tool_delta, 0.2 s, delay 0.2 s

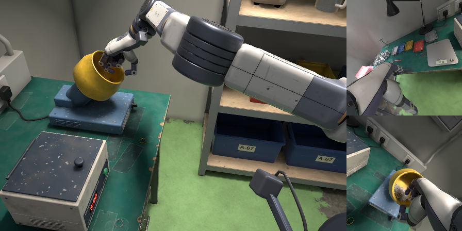R -130 494 738, 0 100 0, -99 0 12, 17, tips 17 24 106, 17 70 108, 7 43 74, -10 40 66, -21 39 59. L 63 412 67, 0 100 0, 92 0 38, 96, tips 15 12 123, 21 -106 124, 4 -106 125, -13 -107 122, -28 -104 102. Base. Camera 672, 4 66 75, 100 -6 0

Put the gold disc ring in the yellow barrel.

R524423503500500500501t500500501i500499500m500500500r500500500l500500499 L500500500 B500500500
